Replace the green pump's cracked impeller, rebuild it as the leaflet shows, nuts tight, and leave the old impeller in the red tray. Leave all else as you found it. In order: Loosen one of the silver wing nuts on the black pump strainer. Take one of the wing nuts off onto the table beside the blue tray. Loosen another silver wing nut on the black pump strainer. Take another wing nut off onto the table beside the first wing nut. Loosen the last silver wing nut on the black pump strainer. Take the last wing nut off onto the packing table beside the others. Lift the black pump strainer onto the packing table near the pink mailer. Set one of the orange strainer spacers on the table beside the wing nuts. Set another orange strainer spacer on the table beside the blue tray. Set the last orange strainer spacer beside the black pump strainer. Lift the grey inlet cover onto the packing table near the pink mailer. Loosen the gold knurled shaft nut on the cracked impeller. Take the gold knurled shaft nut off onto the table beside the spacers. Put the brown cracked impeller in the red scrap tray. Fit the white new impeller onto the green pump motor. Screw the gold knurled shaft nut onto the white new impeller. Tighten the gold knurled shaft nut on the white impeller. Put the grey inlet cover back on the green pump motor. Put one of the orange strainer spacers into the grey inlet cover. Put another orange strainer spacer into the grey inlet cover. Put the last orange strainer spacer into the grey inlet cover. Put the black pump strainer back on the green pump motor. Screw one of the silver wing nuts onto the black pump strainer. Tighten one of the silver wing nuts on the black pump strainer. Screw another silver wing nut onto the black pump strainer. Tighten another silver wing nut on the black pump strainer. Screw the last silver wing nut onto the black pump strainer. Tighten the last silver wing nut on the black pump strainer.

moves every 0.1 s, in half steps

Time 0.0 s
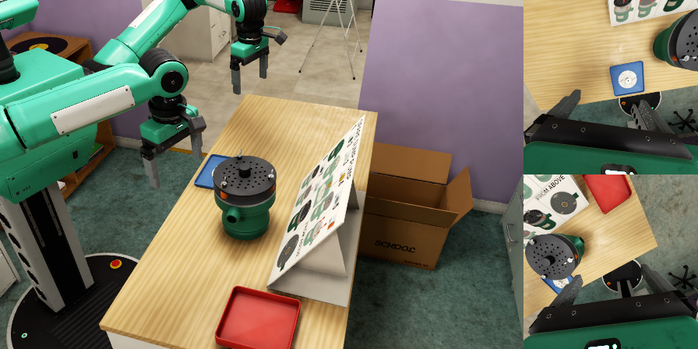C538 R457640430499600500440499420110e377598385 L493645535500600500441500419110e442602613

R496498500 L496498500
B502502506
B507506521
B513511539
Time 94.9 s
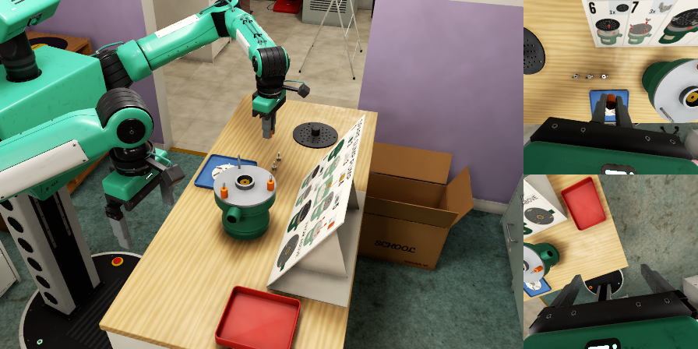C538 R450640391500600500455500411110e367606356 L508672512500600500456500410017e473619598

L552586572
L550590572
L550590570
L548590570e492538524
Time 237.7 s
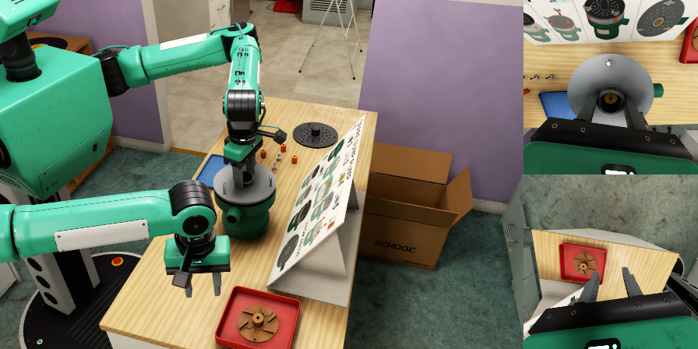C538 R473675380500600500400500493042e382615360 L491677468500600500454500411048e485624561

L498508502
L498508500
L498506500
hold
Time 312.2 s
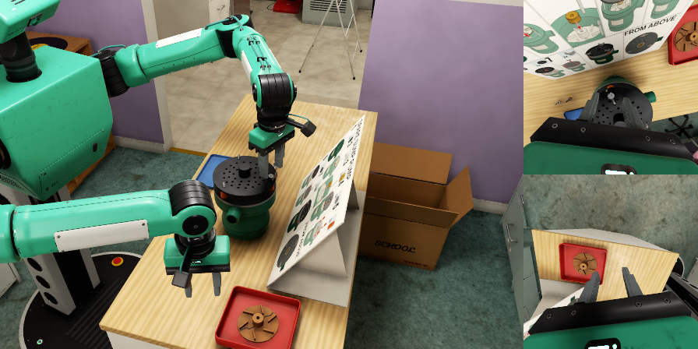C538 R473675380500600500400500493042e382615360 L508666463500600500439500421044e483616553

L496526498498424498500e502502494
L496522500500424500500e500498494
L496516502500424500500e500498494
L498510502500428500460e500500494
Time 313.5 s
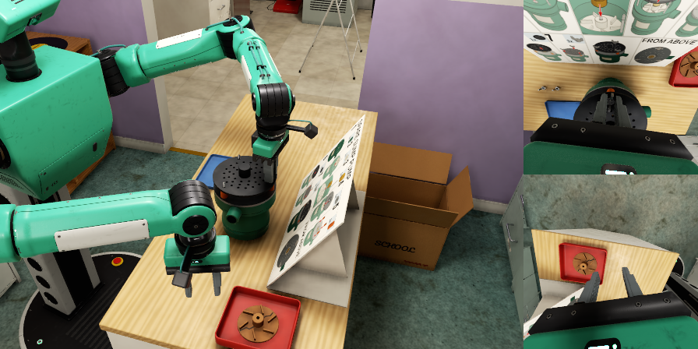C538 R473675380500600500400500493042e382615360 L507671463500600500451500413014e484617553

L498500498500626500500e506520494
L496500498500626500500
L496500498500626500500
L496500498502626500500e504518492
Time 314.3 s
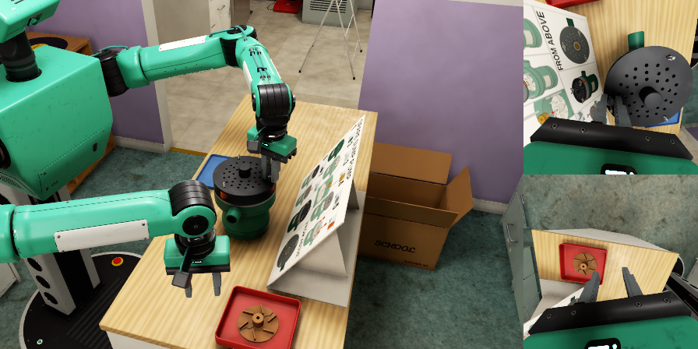C538 R473675380500600500400500494042e382615360 L507671463500600500425500566014e485624553

L498500500500626500500
L498500500500622500500
L498500500500594500500
L498498500500496500500e500502494
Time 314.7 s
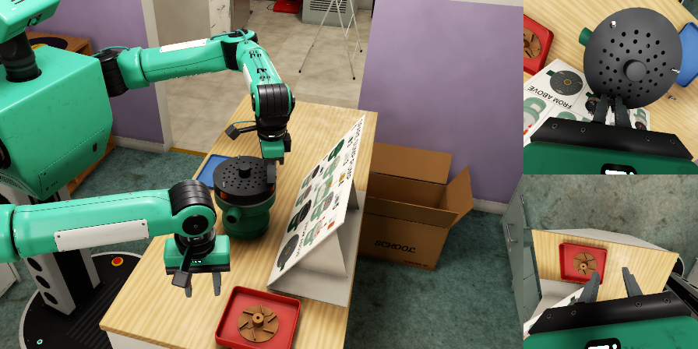C538 R473675380500600500400500493042e382615360 L507671463500600500494500600014e486626553

hold
hold
hold
hold
L500498502500498500527
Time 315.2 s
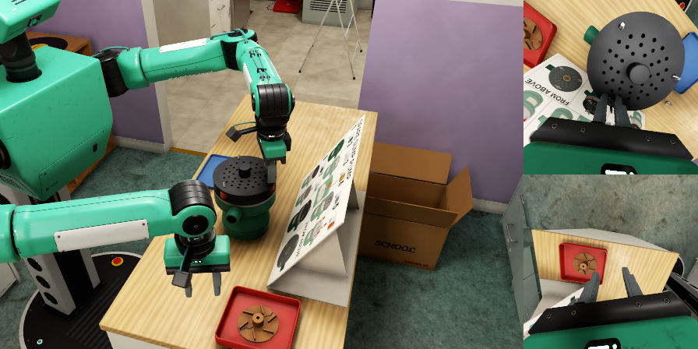C538 R473675380500600500400500493042e382615360 L507671463500600500479500598014e486626553

hold
hold
hold
hold
hold
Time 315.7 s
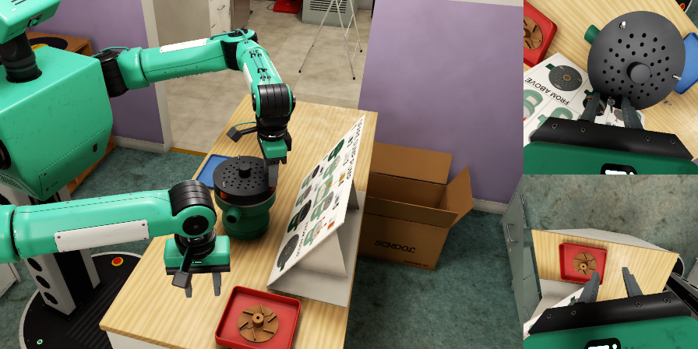C538 R473675380500600500400500493042e382615360 L507671463500600500478500598041e486626553

L498478500
L498458502
L498446510
L498450524500496500500
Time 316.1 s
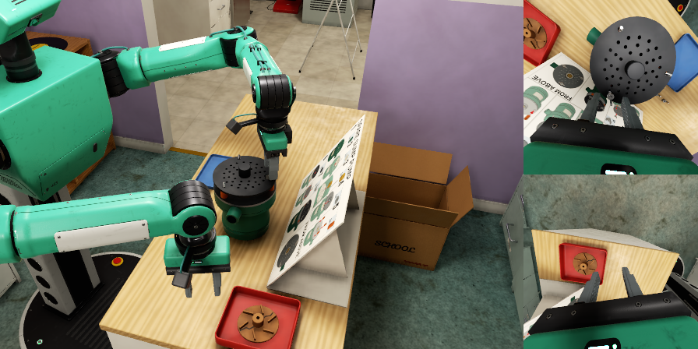C538 R473675380500600500400500493042e382615360 L507664464500600500478500598041e485623553

L500464548500488500500
L502486572500478500500e496496560
L505500598500464500500e492500586
L505506616500450500500e487506602
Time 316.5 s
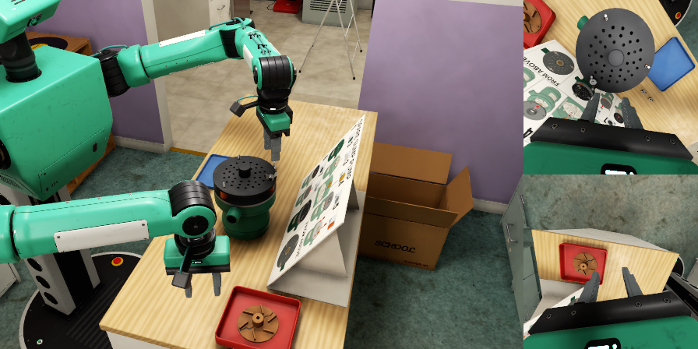C538 R473675380500600500400500493042e382615360 L508660477500600500463500593041e484621566

L505516624500438500500e481516608
L505530622500432500500e477526606
L505550612500428500500e475530596
L503570602500426500500e472532586
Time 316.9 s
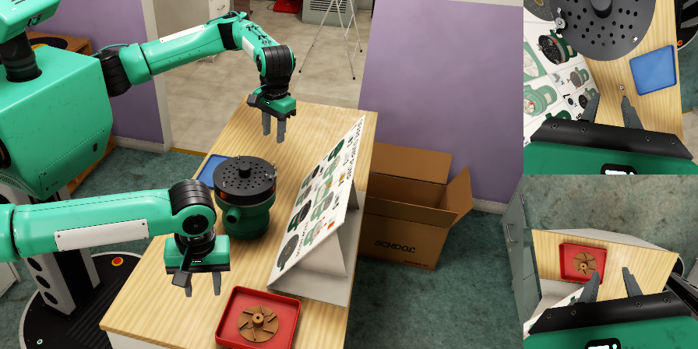C538 R473675380500600500400500493042e382615360 L510667502500600499424501565041e479626589

L502588590500426500500
L500596578500430500500
L500602570500434500500
L500602568500440500500
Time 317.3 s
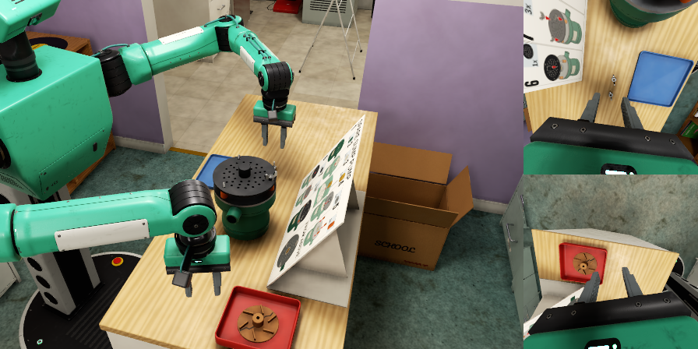C538 R473675380500600500400500493042e382615360 L511687519500600499402500520041e473635604

L500592558500454500500
L500578546500466500500e484526526
L500556528500482500500e492512512
L498538514
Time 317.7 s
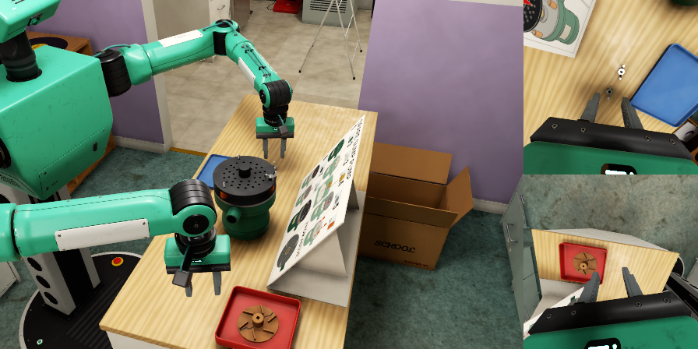C538 R473675381500600500400500493042e382615360 L511704529500600500400500494041e469640612

L498516504500498500500
hold
hold
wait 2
L498498498
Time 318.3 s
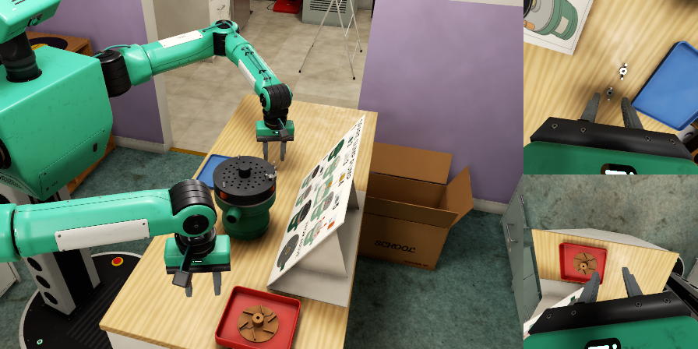C538 R473675380500600500400500493042e382615360 L511706530500600499400500493041e469641612

L498498496
hold
hold
hold
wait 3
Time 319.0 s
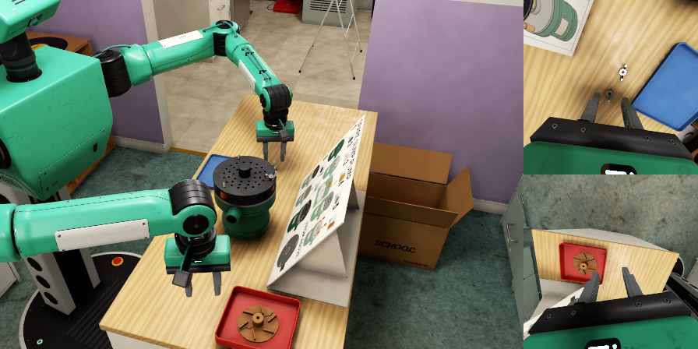C538 R473675380500600500400500493042e382615360 L511706529500600499400500493041e469641612

L498510500
L498524502502500498500
L500534502
L498534500500500500500
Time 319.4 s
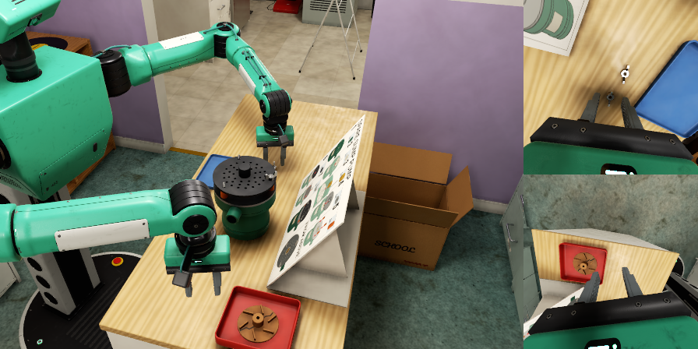C538 R473675380500600500400500493042e382615360 L512712530500600500400500493041e469642611

L498526500
L498518502
hold
L498502500
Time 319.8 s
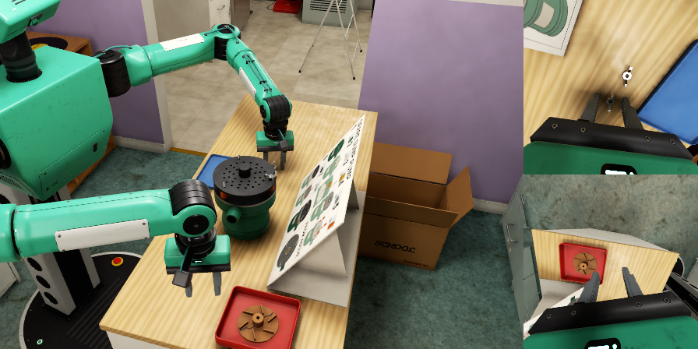C538 R473675380500600500400500493042e382615360 L512715530500600500400500493041e470644611

hold
L498498500500500500460
hold
hold
hold
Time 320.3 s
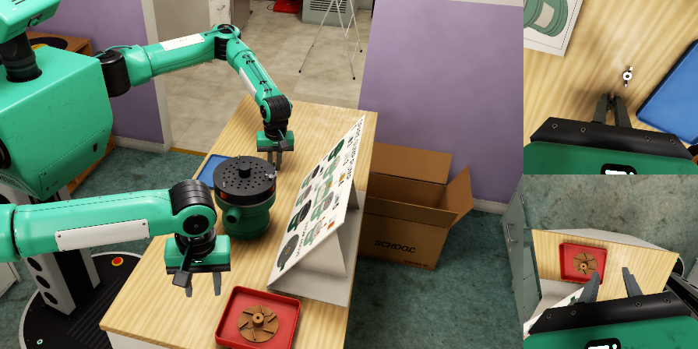C538 R473675380500600500400500493042e382615360 L512715530500600500400500493014e470644611

hold
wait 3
L496480498
L496462496
L494438488500492500500
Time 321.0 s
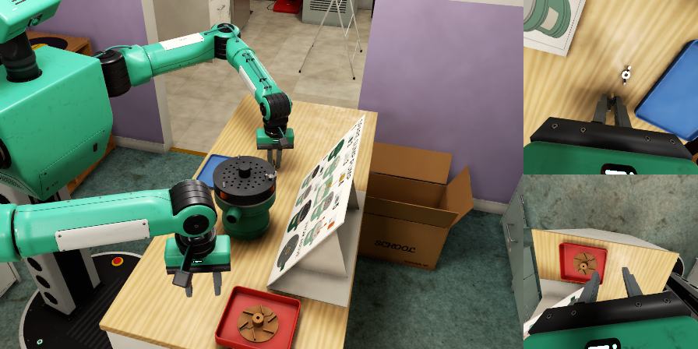C538 R473675380500600500400500493042e382615360 L512712530500600500400500493014e469643611

L490418480500478500500
L482398464500456500500e514462476
L476388450500434498500e520454464
L474382440500416498500e524450454
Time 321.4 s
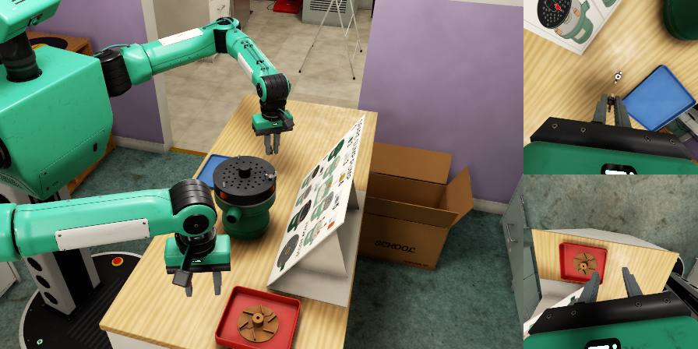C538 R473675381500600500400500493042e382615360 L509692523501600500407500464014e471636608

L472384438500404500500e524452450
L470390436500396500500e524450444
L468400432500394500500e524448436
L464416422500394500500e524448428
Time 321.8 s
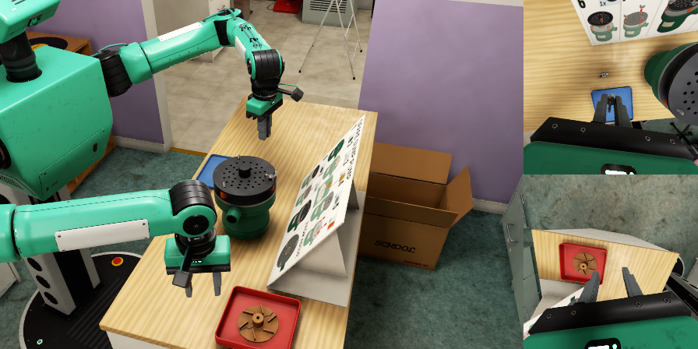C538 R473675380500600500400500493042e382615360 L503670510500600500454501411014e475625597

L460434410498394500500e522448422
L455456400498394498500e522452412
L451472392498392498500e519456404
L447482386500394498500e515458394
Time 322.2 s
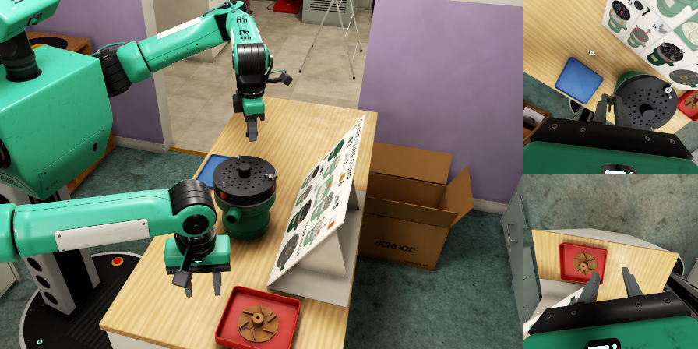C538 R473675380500600500400500493042e382615360 L494660489500600500528500404014e479615580

L445486382498398500500e509458388
L447488382498408498500e503460388
L449488390498420498500e497466392
L458494410498440498500e496478408
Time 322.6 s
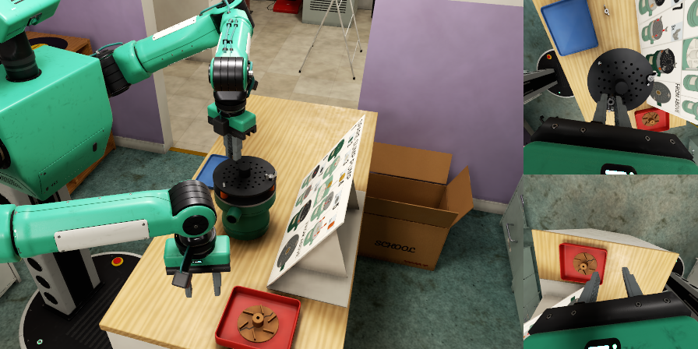C538 R473675380500600500400500493042e382615360 L483657465500600501581500442014e480606557

L468498432498460500500e494486432
L482510460498480500500e498498458
L490518484498492500500e504510478
L496516498
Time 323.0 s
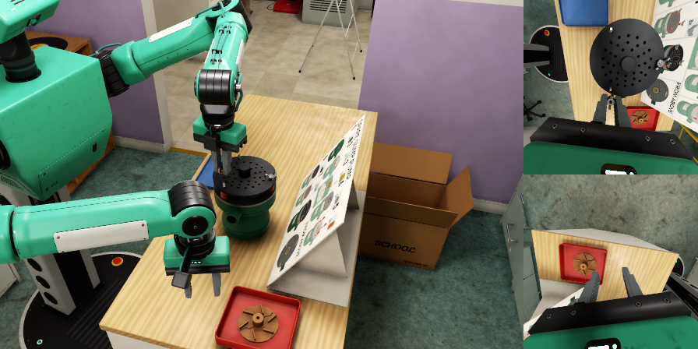C538 R473675380500600500400500493042e382615360 L479659455500600500591500458014e479604548

hold
hold
hold
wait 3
L500500504
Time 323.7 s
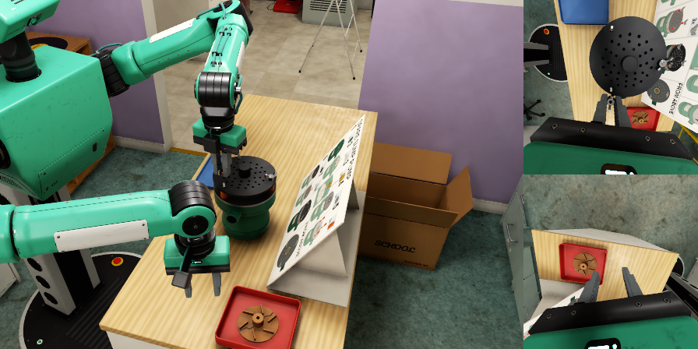C538 R473675380500600500400500493042e382615360 L479660455500600500591500459014e479605548

hold
hold
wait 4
L498512506
L498526506
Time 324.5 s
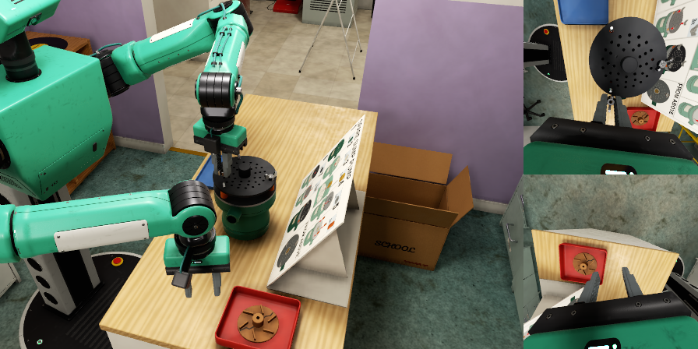C538 R473675380500600500400500493042e382615360 L479661455500600500591500459014e479605548

L500534506
L500530504
L498524504
L498516502
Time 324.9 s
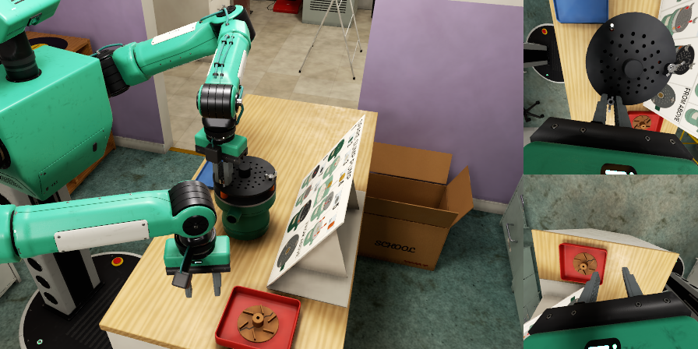C538 R473675380500600500400500493042e382615360 L479668456500600500591500459014e481609549

L498508502
hold
hold
hold
L498502502
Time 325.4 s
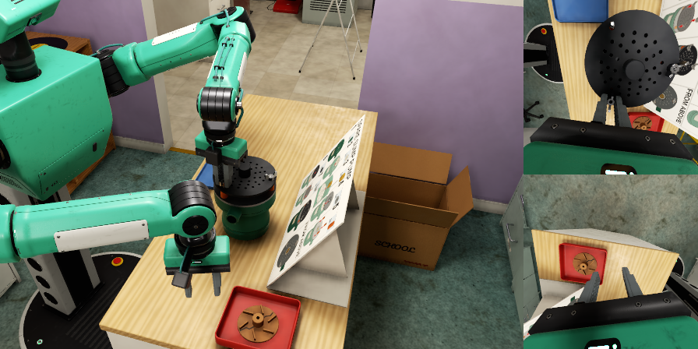C538 R473675380500600500400500493042e382615360 L479669456500600500591500459014e481609549

L498504502500508500500
L498504502500550500500e504512496
L496500502500594500500
L496500502502620500500
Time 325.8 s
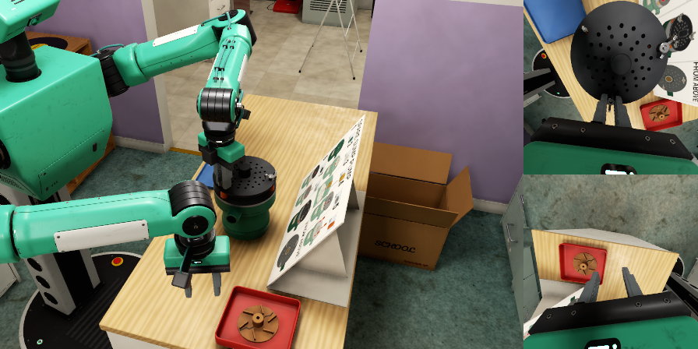C538 R473675380500600500400500493042e382615360 L479670456500600500565500424014e482611549

L496500502502626500500e510530496
L496500502502626502500
L496500504502626502500e508526496
L496500504502626502500
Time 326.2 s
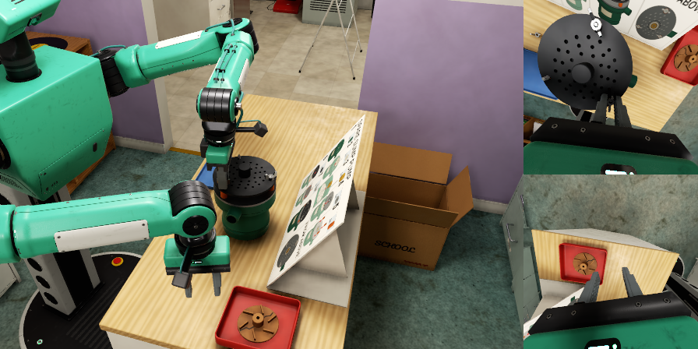C538 R473675380500600500400500493042e382615360 L479670456501600500480500402014e483617549

L496500504502624502500e506522496
L496500504502626502500
L496500504502626500500
L496500504502624500500e504520494
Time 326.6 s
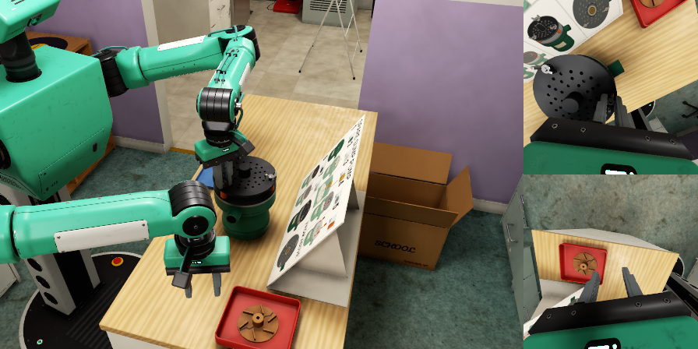C538 R473675380500600500400500493042e382615360 L479670456501600499411500454014e485621549

L496500504502616500500
L498500504502576500500
hold
hold
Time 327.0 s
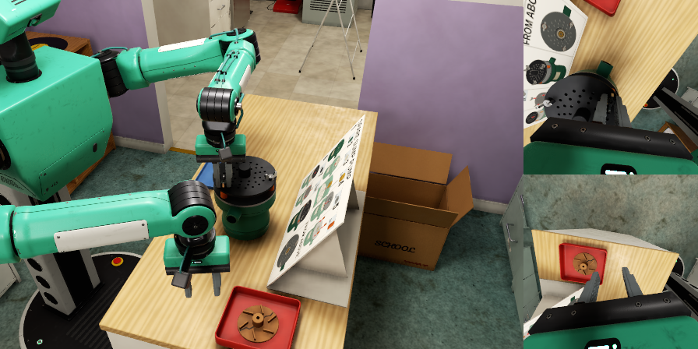C538 R473675380500600500400500493042e382615360 L479670456500600499400500497014e485624549

L498500504502500500500
L498500504502500500530
hold
hold
hold
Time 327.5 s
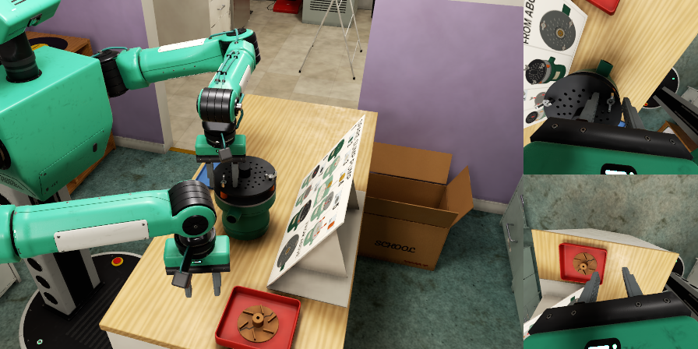C538 R473675380500600500400500493042e382615360 L479670456500600500400500497044e485624549

hold
hold
L498486500
L496476498
L486478482
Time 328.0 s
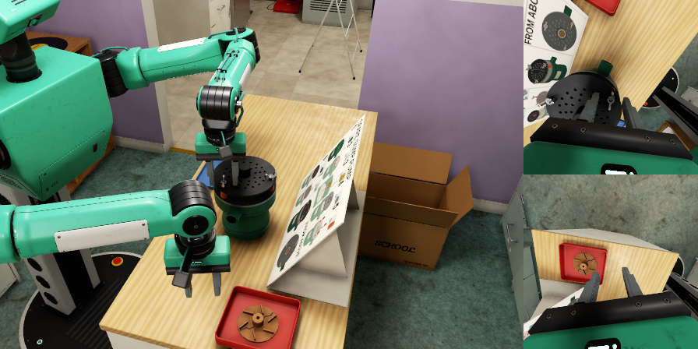C538 R473675380500600500400500493042e382615360 L479668456500600500400500497044e485623548

L474490468
L462498470
L456500484e496492476
L460500508
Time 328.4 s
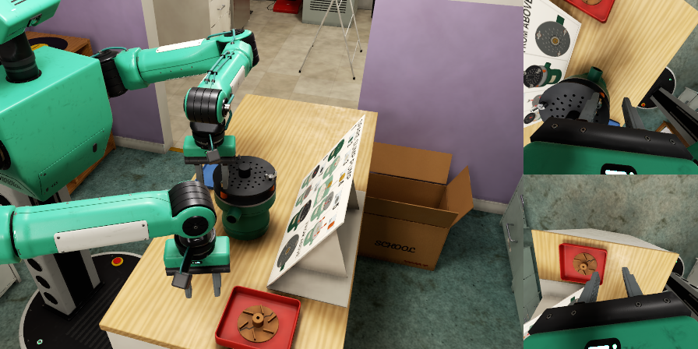C538 R473675380500600500400500493042e382615360 L473667451500600500400500497044e484621542

L464498526
L478498538
L492498542
L508500544
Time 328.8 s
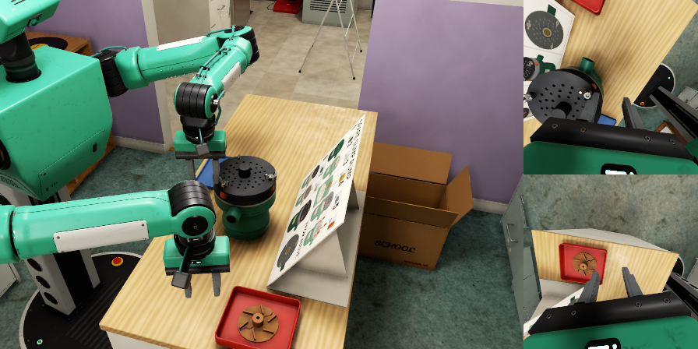C538 R473675380500600500400500494042e382615360 L468667456501600500400501497044e484621547

L522500538
L536500520
L542500500
L532500480
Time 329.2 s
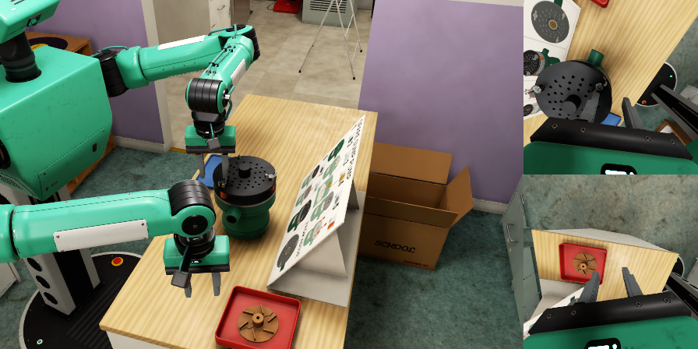C538 R473675380500600500400500494042e382615360 L474667461500600500400500497044e485623552

L518500466
L502498458e496492454
L492498456
L474498466
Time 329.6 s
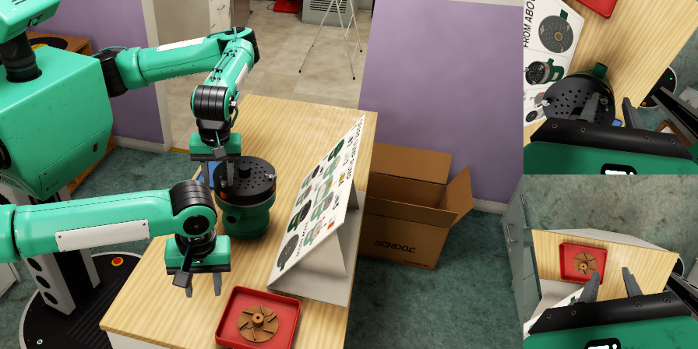C538 R473675380500600500400500493042e382615360 L476667453500600501400500497044e484621544

L460498484
L458498510
L464498528
L478498538
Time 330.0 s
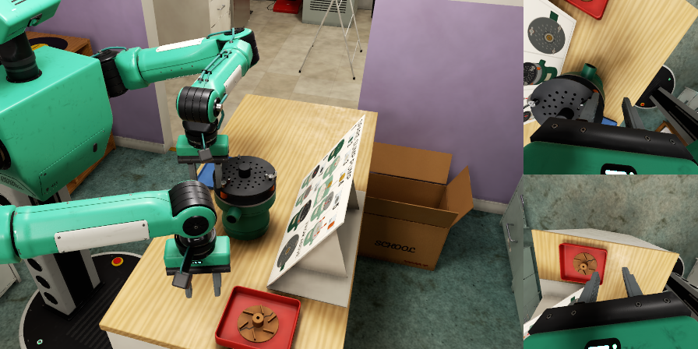C538 R473675380500600500400500493042e382615360 L469667453501600500400501497044e484621544

L492498542
L508498542
L524498538
L536500520
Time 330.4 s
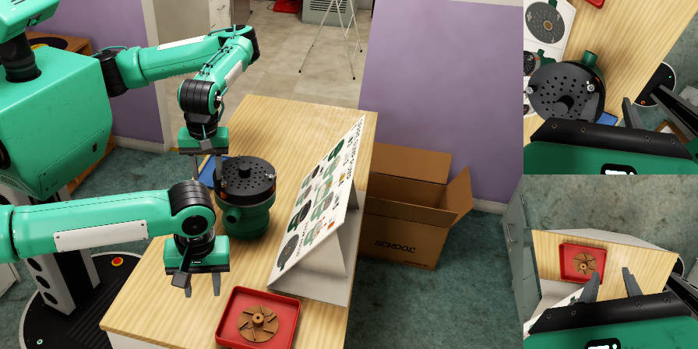C538 R473675380500600500400500493042e382615360 L470667460500600500400500497044e485622551

L542500500e500500498
L532500478
L516498464
L500500456
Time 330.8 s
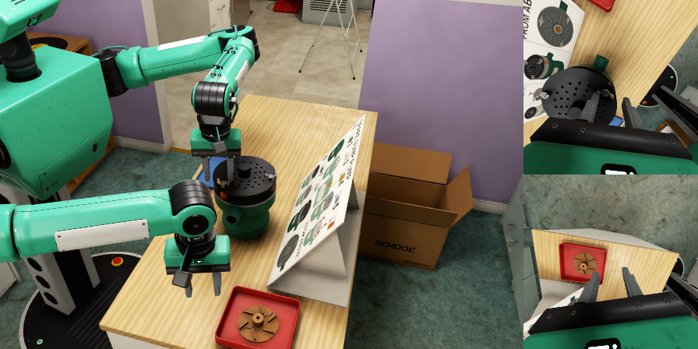C538 R473675380500600500400500493042e382615360 L476667457500600500400500497044e485622549

L492498456
L474498470
L460498486
L458498510
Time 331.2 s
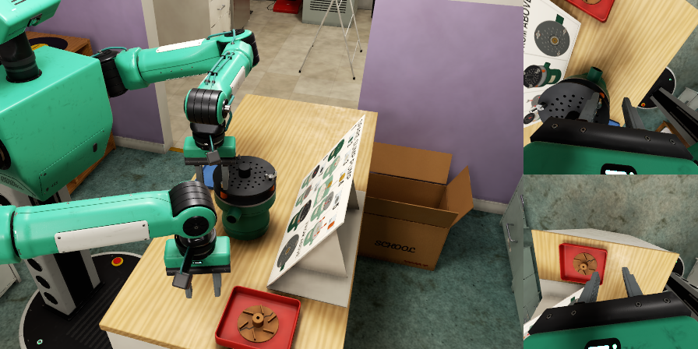C538 R473675380500600500400500493042e382615360 L473667451500600500400500497044e484622542

L464498528
L478498540
L492498544
L510500542e502500536
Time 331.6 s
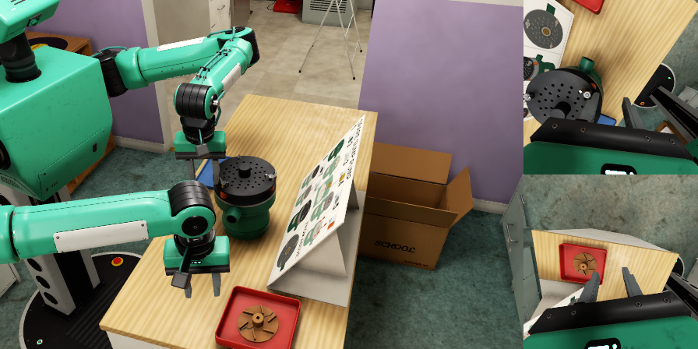C538 R473675380500600500400500494042e382615360 L468667457501600500400501497044e485622548

L526500534
L536498518
L540500500
L532500480
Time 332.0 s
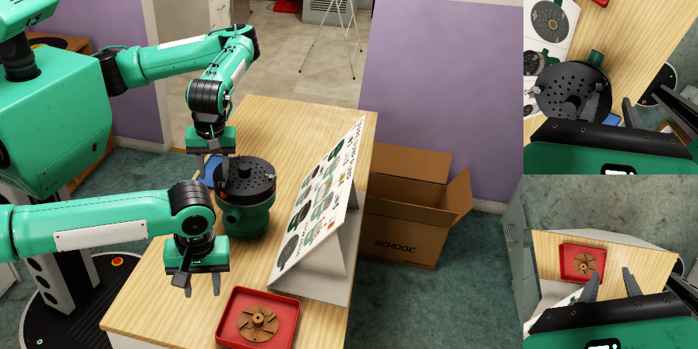C538 R473675380500600500400500494042e382615360 L474667460500600500400500497044e485622552

L516500464
L500498456
L490498456
L472498468
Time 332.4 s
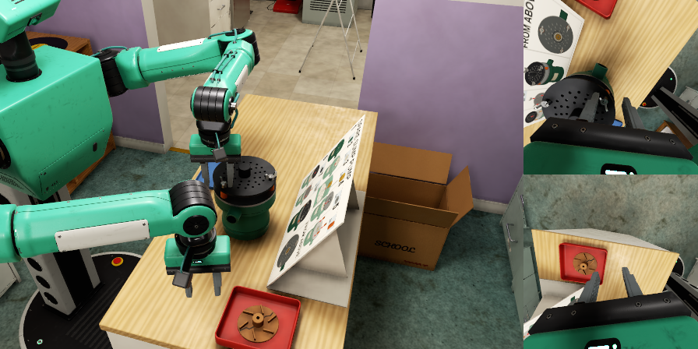C538 R473675380500600500400500493042e382615360 L476668452500600500400500497044e485622544

L458498488
L458498512e498492504
L466496526
L480484524
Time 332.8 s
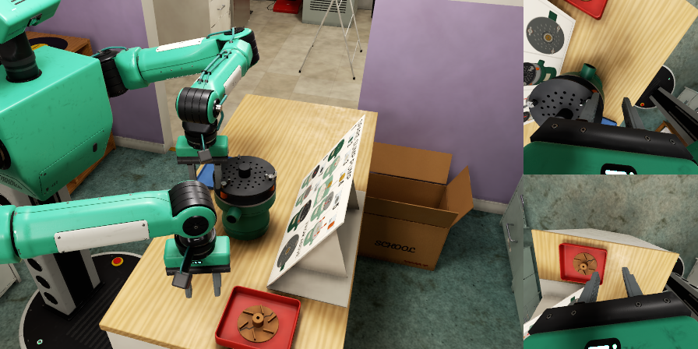C538 R473675380500600500400500493042e382615360 L469668453501600500400501497044e484621544

L492474512
L498478504
L506490502500492500500
L542496510500452500500
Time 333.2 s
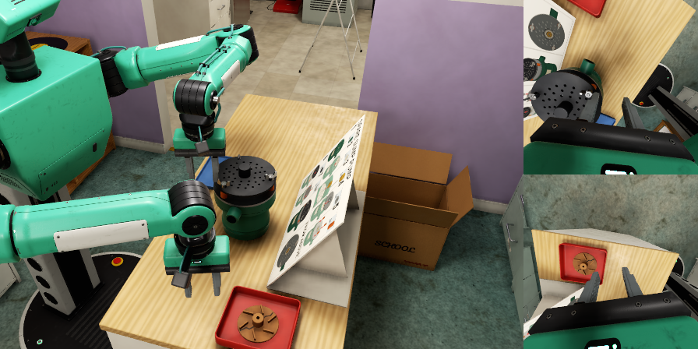C538 R473675380500600500400500493042e382615360 L468664454500600500400500495044e484619545

L574498516500414500500
L560500514500432500500
L524500508
L500498502500496498500
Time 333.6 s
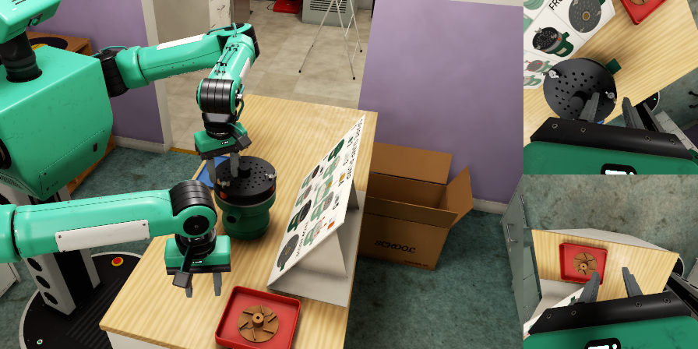C538 R473675380500600500400500493042e382615360 L479664456500600500411500455044e484619548

hold
hold
hold
hold
hold
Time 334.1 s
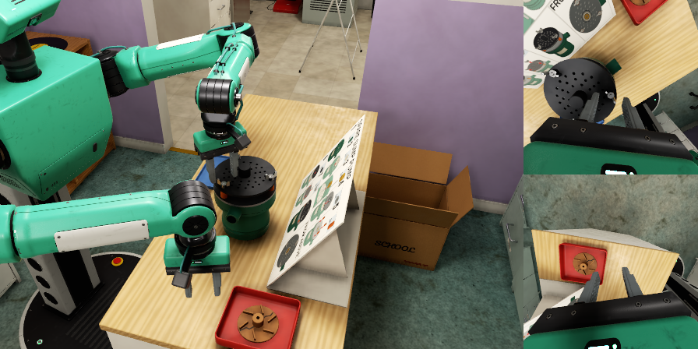C538 R473675380500600500400500493042e382615360 L479664456501600500411501455044e484619548

hold
L498510502498470500500e500498500
L498522502498440502500e500498502
L500524502498428502500
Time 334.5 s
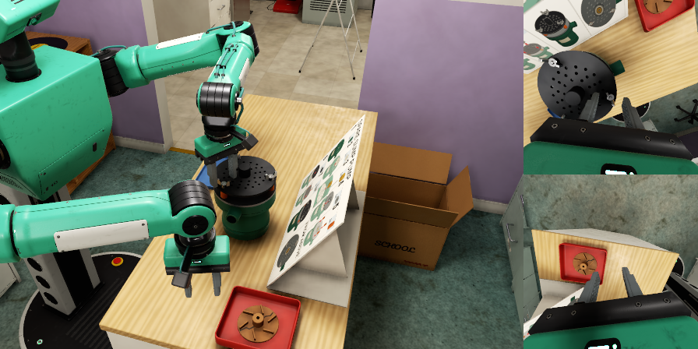C538 R473675380500600500400500493042e382615360 L479667456500600500426500432044e484619548

L498522500498426500500
L498516500500426498500
L498512502500432500460e498494496
L498506502500456500460
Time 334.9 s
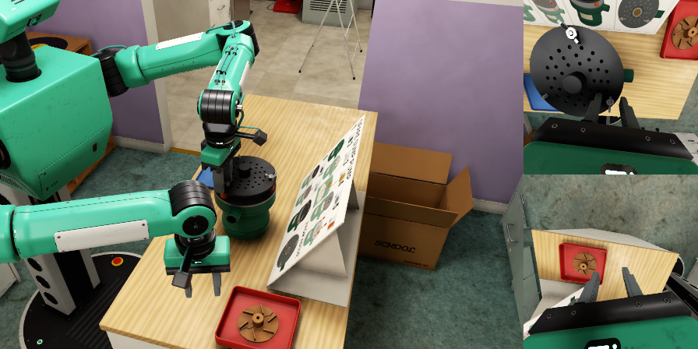C538 R473675380500600500400500493042e382615360 L479671456500600500468500405023e484618548

L498500502500484500467
hold
hold
hold
L498498500498548500500
